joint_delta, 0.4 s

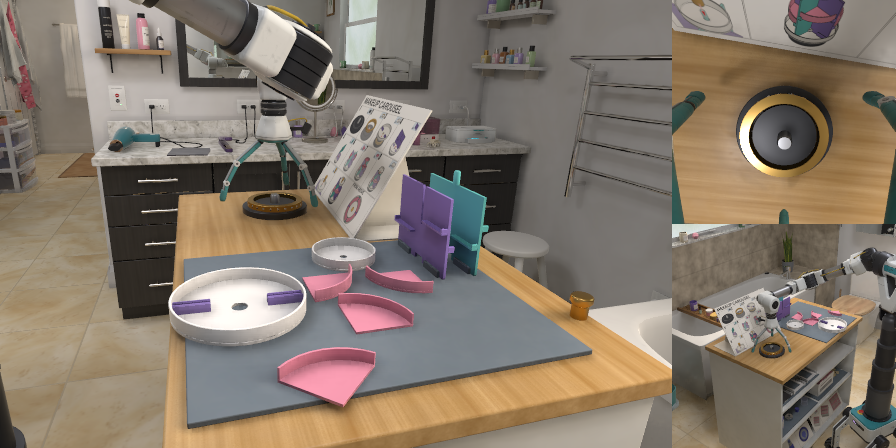R joints 52 45 -52 67 -118 88 13, 601 -341 898, 0 0 -100, -100 -1 0, 175, tips 0 -124 183, 107 62 182, -107 62 182. Torso joints 497. Base. Camera -497 -625 1219, 94 11 -32, 13 -99 3

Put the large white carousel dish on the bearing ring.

R494570516626503503560500t500520509i479488511m521488511 B500500500
